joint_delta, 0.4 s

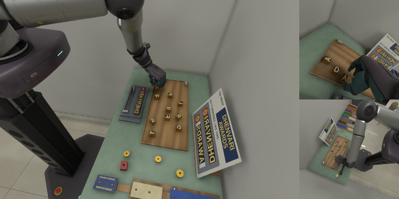R joints -16 84 43 92 56 -63 -46, 455 332 51, -1 0 -100, 100 -9 -1, 21, tips 15 22 124, 15 72 126, 7 43 74, -10 41 66, -21 39 59. Torso joints 868. Base. Camera 546 -294 610, -14 67 -73, 98 22 1

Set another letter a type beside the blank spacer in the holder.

R497511494491491503506500t500500500i500500500m500500500r500499500l500500501 B500500500
